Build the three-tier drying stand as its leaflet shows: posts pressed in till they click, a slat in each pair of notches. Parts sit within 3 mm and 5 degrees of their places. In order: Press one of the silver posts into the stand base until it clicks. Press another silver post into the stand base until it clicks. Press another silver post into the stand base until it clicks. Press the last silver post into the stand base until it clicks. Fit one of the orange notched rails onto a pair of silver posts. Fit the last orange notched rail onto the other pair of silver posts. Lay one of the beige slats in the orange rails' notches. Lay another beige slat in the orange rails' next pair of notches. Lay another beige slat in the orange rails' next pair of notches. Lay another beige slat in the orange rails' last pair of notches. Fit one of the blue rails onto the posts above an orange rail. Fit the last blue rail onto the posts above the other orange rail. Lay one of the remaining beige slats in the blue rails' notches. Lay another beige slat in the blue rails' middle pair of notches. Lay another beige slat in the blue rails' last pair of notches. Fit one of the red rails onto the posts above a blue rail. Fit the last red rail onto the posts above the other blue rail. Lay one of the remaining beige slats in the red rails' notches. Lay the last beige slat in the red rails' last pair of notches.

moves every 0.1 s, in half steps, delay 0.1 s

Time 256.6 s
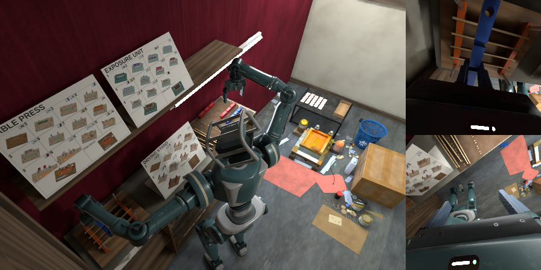C548 R543734538500600501585499553110e607706509 L361815387500600500563500577019e428763356

L480512494
hold
hold
hold
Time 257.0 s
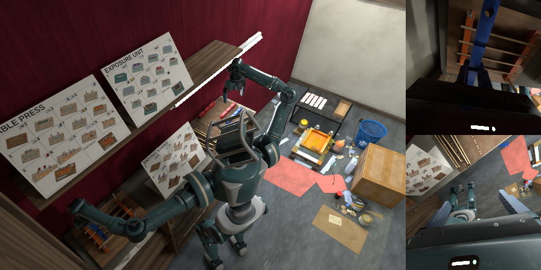C548 R543734538500600501585500553110e607706509 L355817385500600500563500577019e426764359

L500500500
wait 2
L491502488
L483504477
L478508474
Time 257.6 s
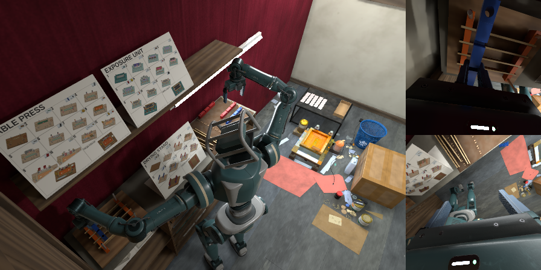C548 R543734538500600501585500553110e607706509 L355818384500600500563500577019e426764359

L481510477500500502500
L489514486
L496518493
L500524498
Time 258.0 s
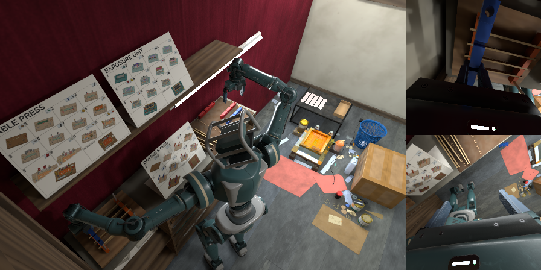C548 R543734538500600501585499553110e607706509 L351820379499600500563500577019e424765361

L500530500
L500542500
L500554502
L500558500
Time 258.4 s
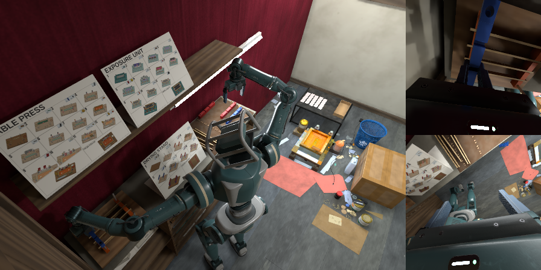C548 R543734538500600501585500553110e607706509 L351827379499600500563500577019e424765362

L500552500
L500538500
L500524500
L500512500
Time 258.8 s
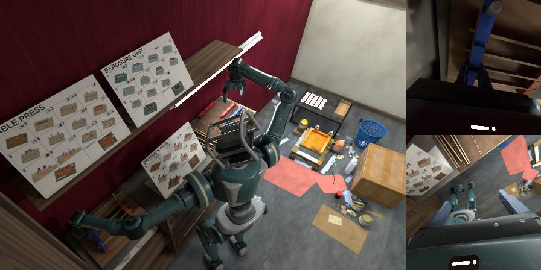C548 R543734538500600501585499553110e607706509 L351837379499600500563500577019e423766363

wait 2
L500502500
L500502500500500500514
hold
L500500500
hold
